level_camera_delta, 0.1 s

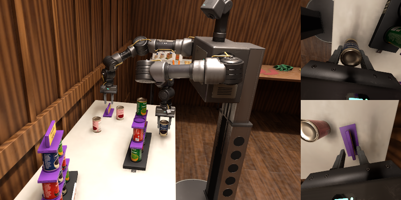R -253 664 1581, 1 100 0, -100 1 1, 36. L 119 685 1298, 0 100 0, -100 0 10, 52. Base. Camera 750, 2 37 93, 100 -6 0

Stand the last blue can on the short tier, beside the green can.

R500500500 L494464472500500500490 B500500500
